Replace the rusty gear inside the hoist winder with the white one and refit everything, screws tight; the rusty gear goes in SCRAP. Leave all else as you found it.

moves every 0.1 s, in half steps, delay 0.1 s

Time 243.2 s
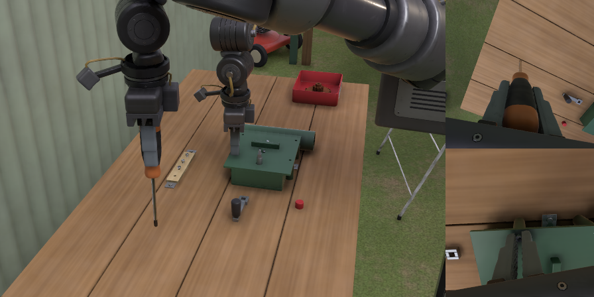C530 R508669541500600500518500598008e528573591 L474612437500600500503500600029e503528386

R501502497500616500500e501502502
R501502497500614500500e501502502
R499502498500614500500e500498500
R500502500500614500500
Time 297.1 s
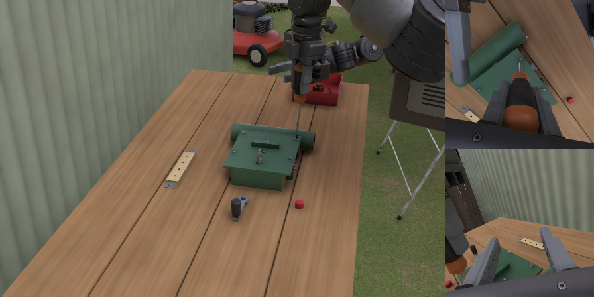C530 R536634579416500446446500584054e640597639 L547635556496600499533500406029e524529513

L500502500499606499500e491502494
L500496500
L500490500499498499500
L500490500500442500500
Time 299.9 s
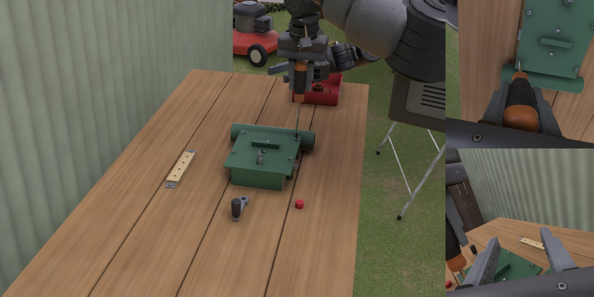C530 R535634579416500446446500584054e640597639 L548635557501600503404500529029e513542509

hold
hold
L500504500500546500500e503490500
L501504499500592500500
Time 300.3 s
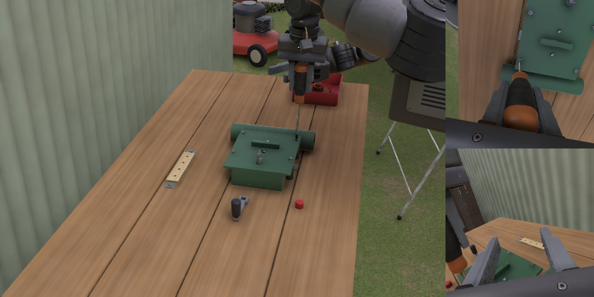C530 R535634579416500446446500584054e640597639 L548635557501600503405500531029e513543509

L501504499500614500500e510476501
L501504499500616500500
L500504500499616499500
L500504500500618500500e521474507
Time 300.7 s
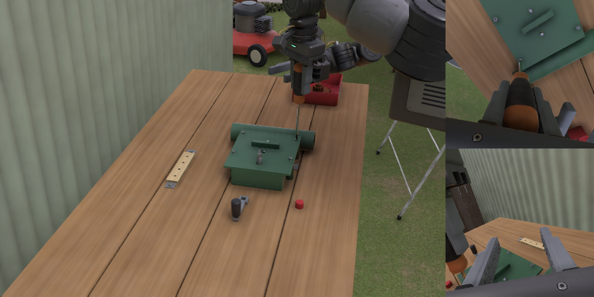C530 R535634579416500446446500584054e640597639 L548635556503600502457500590029e514538510

L500504497500616500500
L501504499500616500500
L500504500500616500500
L499504499500616500500e528476511
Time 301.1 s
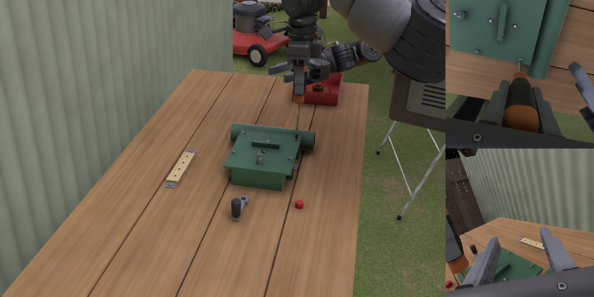C530 R536634579416500446446500584054e640597639 L548635556503600498538500593029e519533511

L499504499500616500500e523482508
L499504499500618500500e516492507
L500504500500618500500e506504506
L500504500500618500500e503504506
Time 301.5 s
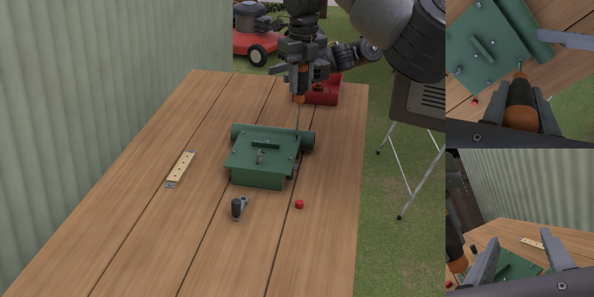C530 R536634579416500446446500584054e640597639 L548635556501600496594500534029e523529512

L499504501500616500500e501504504
L497504500500616497500e497504500
L499504501500618497500e500502500
L500504500501618499500e496504499
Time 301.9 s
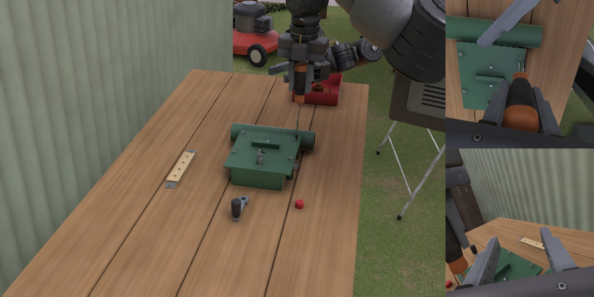C530 R536634579416500446446500584054e640597639 L547635556498600496593500463029e524530513

L500504500500618500500
L500504500500616500500e496502499
L501504501499616499500e493506499
L500502503499606499500
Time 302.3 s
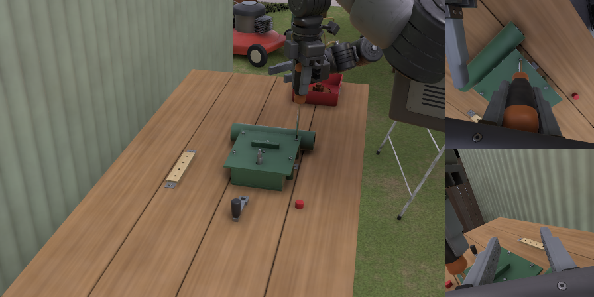C530 R536634579416500446446500584054e640597639 L547635556496600499534500406029e524529513

L500496500
L501490499501500499500
L501490499500442500500
L500496500500404500500
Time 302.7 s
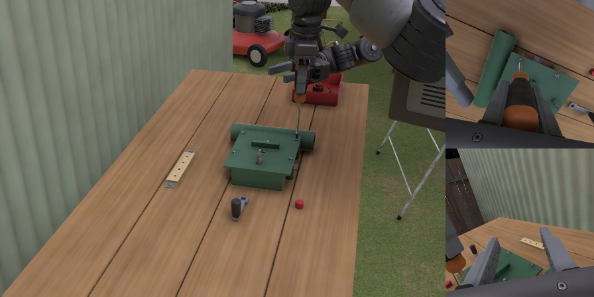C530 R535634579416500446446500584054e640597639 L547634556496600500499500400029e524528512

L500500500500390500500
L499500499500388500500
L500500497501386501500
L501498499501386501500
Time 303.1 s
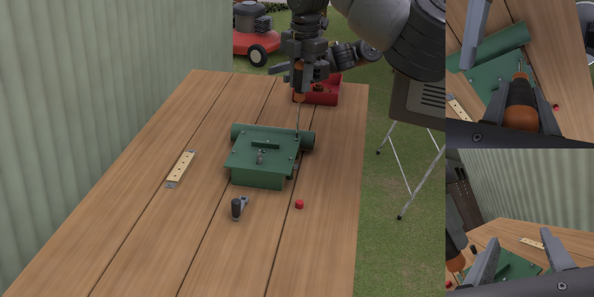C530 R535634579416500446446500584054e640597639 L547634556497600497571500429029e521533513

L501498499501384501500
L501500499501384499500e486518495
L501500499501388499500
L503500500500388500500e487518496
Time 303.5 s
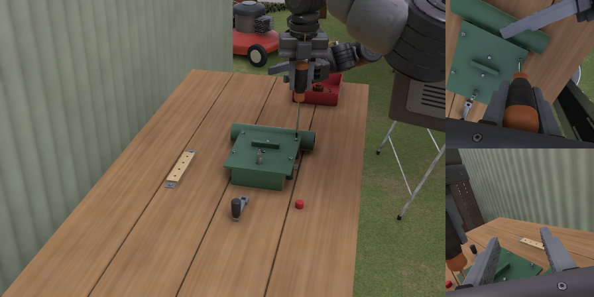C530 R535634579416500446446500584054e640597639 L547634556500600496600500505029e517538512

L501500501500386500500
L501500501500384500500e489510495
L500500500500384500500e490504493
L500498500501386501500
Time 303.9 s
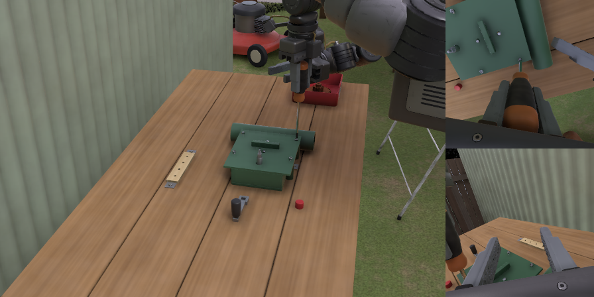C530 R535634579416500446446500584054e640597639 L548634556503600498563500578029e514542511

L500498500500386500500e490508493
L500500500500386500500e494500494
L500500500500386500500
L501500501500386500500e497498497
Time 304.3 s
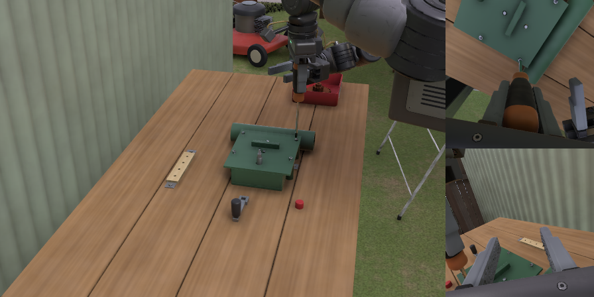C530 R535634579416500446446500584054e640597639 L548634556503600500485500599029e512543509

L500498500500386500500e501492499
L500498500500386500500e501492499
L500500500500386500500e500500500
L499500501500394500500
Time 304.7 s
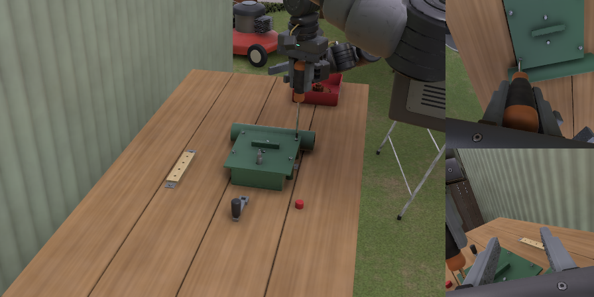C530 R535634579416500446446500584054e640597639 L548634557502600503416500555029e512543509

L500506500500432500500e499508501
L500512500
L499510499501496501500
hold
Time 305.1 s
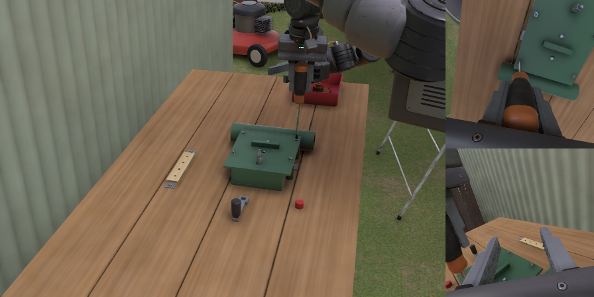C530 R535634579416500446446500584054e640597639 L548635557501600503402500517029e512544510

hold
L500504500
L500504500500506500500
L500504500500540500500
